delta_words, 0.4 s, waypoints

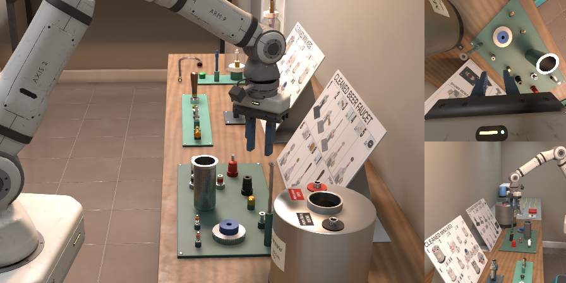R 105 548 1213, 0 100 0, -84 0 55, 32. Camera 1556, 0 40 91, 100 -1 0

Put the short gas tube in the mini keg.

R right 12 down 155 away 2 ccw 3
